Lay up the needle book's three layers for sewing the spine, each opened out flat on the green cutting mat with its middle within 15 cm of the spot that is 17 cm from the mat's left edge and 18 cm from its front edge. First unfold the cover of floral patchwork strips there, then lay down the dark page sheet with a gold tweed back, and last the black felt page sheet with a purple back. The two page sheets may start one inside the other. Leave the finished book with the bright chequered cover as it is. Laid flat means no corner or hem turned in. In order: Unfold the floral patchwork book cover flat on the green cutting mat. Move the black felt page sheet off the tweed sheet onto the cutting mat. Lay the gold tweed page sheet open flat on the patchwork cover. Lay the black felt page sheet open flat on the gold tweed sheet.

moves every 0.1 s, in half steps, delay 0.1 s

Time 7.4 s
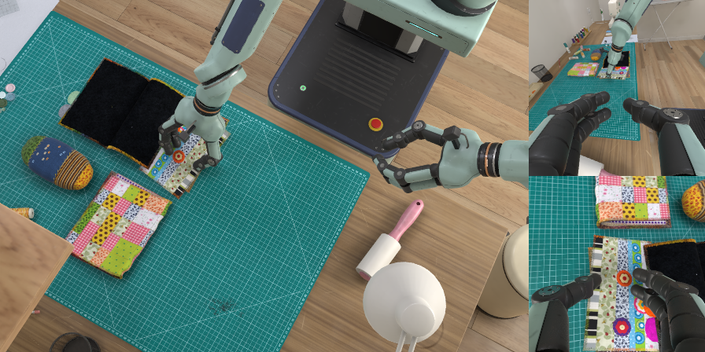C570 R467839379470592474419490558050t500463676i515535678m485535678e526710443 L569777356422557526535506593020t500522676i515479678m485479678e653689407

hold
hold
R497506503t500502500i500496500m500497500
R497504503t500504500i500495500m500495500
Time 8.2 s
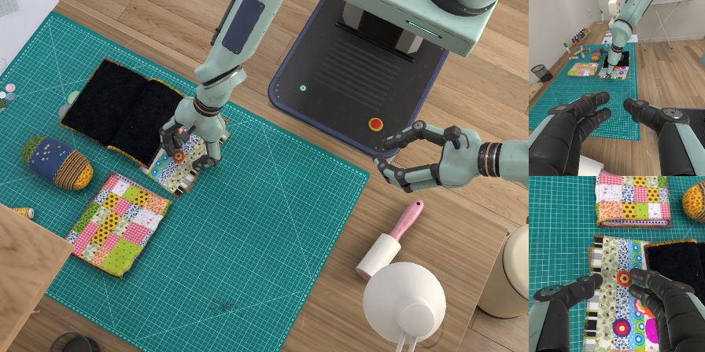C570 R467839379469591474419489558042t500466676i515529678m485531678e526710443 L569777356422557526535506593020t500522676i515479678m485479678e653689407

R494504505i500495500m500495500
R495504504503500503500i500495500m500494500
R495506504504502505500t500499500i500495500
R495506504i500495500m500495500
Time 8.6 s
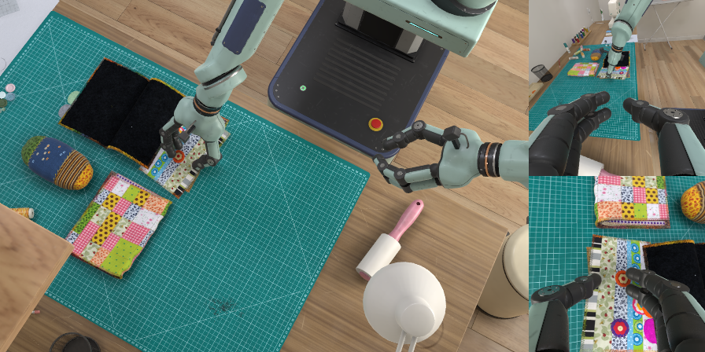C570 R466839379468591474419488558039t500463676i515523678m485525678e527710442 L569777356422557526535506593020t500522676i515479678m485479678e653689407

R495506504m500495500
Rt500505499i500497499m500497499
R495506504503500503500t500518496i500489496m500489496
Rt500529491i500481492m500482492
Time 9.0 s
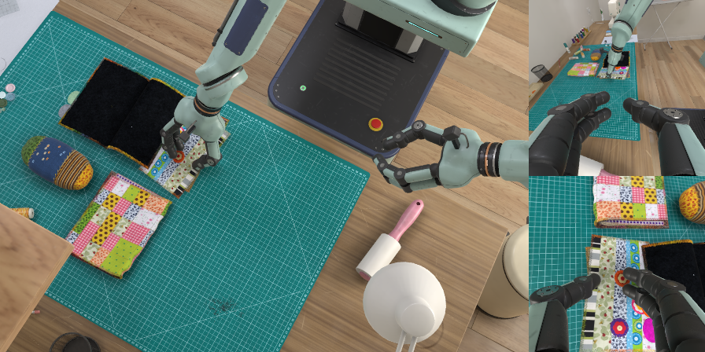C570 R466839379467591475420487558035t500462676i515519678m485520678e528710442 L569777356422557526535506593020t500522676i515479678m485479678e653689407

Rt500529490i500480491m500480492
R500502500t500520493i500484494m500484494
Rt500486508i500515507m500513507
R509498495t500486509
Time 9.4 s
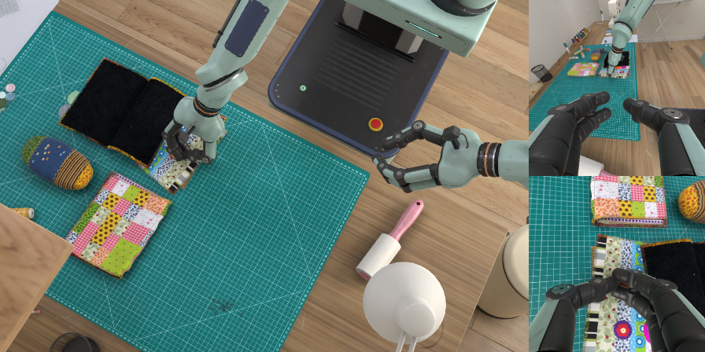C570 R465840380466591476420486558000t500490668i515501671m485502671e529711441 L569777356422557526535506593020t500522676i515479678m485479678e653689407

R519498489t500491507
R518502490m500512504
Rm500508502
R503504500t500499501
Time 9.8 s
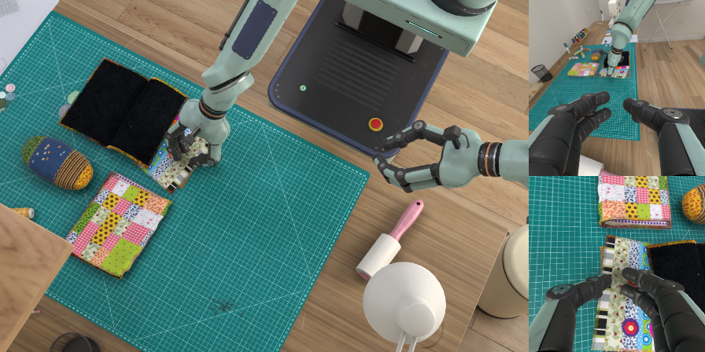C570 R468839378466591476420485558015t500481676i515518678m485518678e532712440 L569777356422557526535506593020t500522676i515479678m485479678e653689407

Ri500501500m500504501
R500500500
Rm500503501
Rt500497502
hold
Rt500497501m500501501
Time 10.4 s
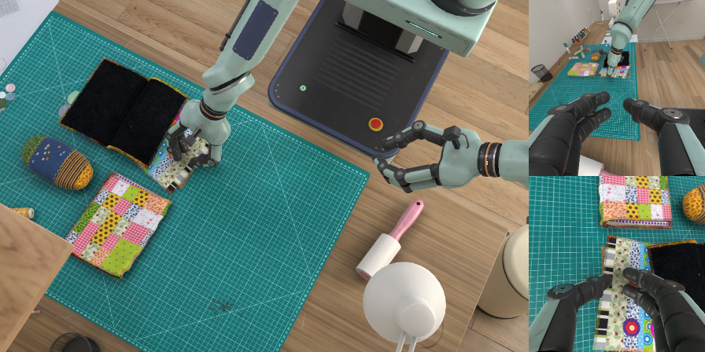C570 R468839378466591476420485558017t500480677i515519678m485521678e533712440 L569777356422557526535506593020t500522676i515479678m485479678e653689407

Rm500499500 L500500500
R507502496m500498500
R515504493m500497499
R521504490
R521504490m500497499
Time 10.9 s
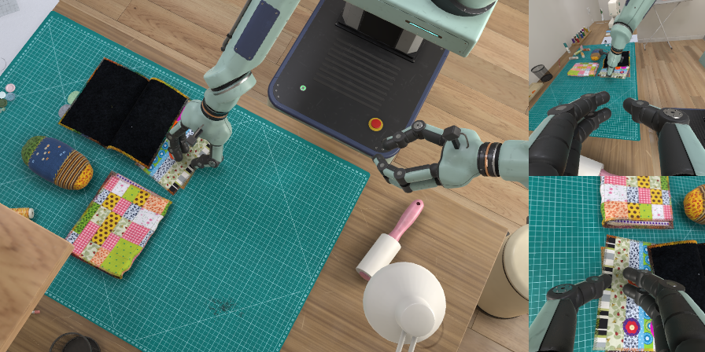C570 R469839378466591476420485558017t500480677i515519678m485521679e534712440 L569777356422557526535506593020t500522676i515479678m485479678e653689407

R515498493t500493501i500504500m500501499
R507486496t500488500i500507500m500505499
R500476503t500484500i500510500m500510499
R496474508t500489499i500511500m500512500
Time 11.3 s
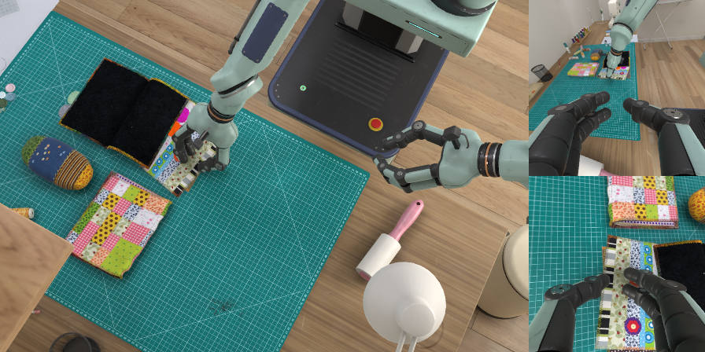C570 R472838376466591476420485558025t500474677i515522678m485521678e536711440 L569777356422557526535506593020t500522676i515479678m485479678e653689407

R493480514t500492500i500512500m500512501
R490486516t500495500i500510500m500510501
R492492512
Rm500503500
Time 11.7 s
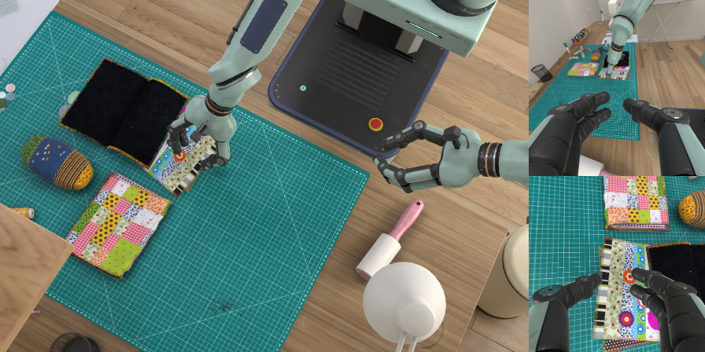C570 R471834378466591476420485558050t500462677i515535678m485535678e536708443 L569777356422557526535506593020t500522676i515479678m485479678e653689407

hold
hold
R495506509497502497500t500498500i500502500m500502500
R490514519495504494500
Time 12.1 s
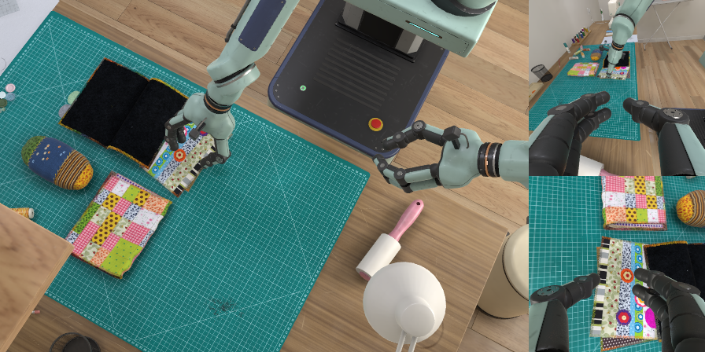C570 R471834379466591476420486558055t500461677i515538678m485538678e536707443 L569777356422557526535506593020t500522676i515479678m485479678e653689407

R488522520495504491500
R493524516495504491500
R496524508
R498522504t500502500i500498500m500498500
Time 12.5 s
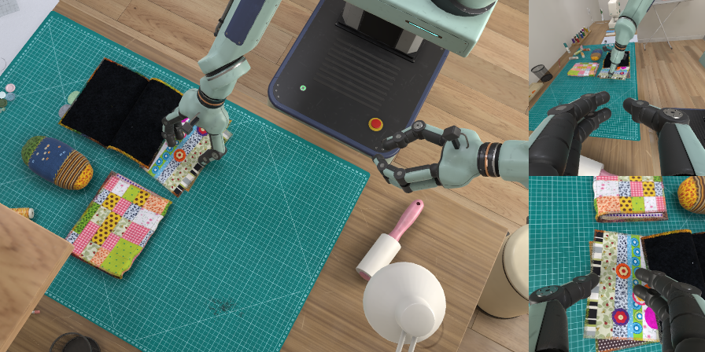C570 R469838383470592474421492561058t500459677i515539678m485539678e528706445 L569777356422557526535506593020t500522676i515479678m485479678e653689407

Rt500505500i500495500m500495500
R498508501t500509498i500493499m500493499
Rt500521495i500485497m500483497
R498508501501500502500t500531489i500478493m500474493
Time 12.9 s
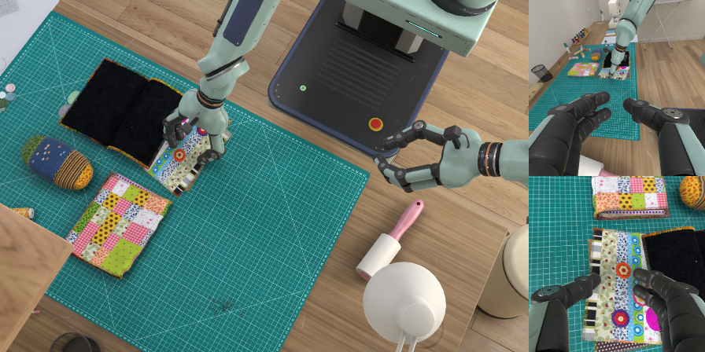C570 R469839383470592474421492561050t500464676i515534678m485538678e526707445 L569777356422557526535506593020t500522676i515479678m485479678e653689407

Rt500527490i500478493m500474493
Rt500519493i500482495m500477494
R500502500t500508499i500490499m500487498
R498500501t500482511i500512507m500512507
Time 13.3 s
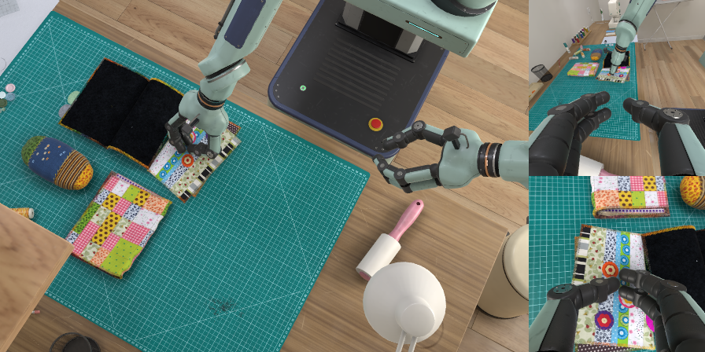C570 R469840383470592474421491561000t500495666i515510671m485512671e527708444 L569777356422557526535506593020t500522676i515479678m485479678e653689407

Rt500482511i500512507m500513507
Rt500483508i500512505m500515507
Rm500514506
R495504504501500502500t500494501m500515505
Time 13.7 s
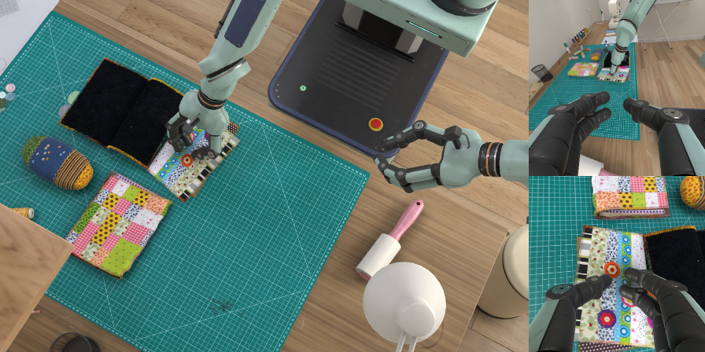C570 R469840383470592474421492561016t500480676i515521678m485515675e527708444 L569777356422557526535506593020t500522676i515479678m485479678e653689407

Rt500495501m500516505
Rt500496501m500516505
Rt500496501m500516505
Rm500516505 L500500500
R497500503t500494500i500504500m500520504
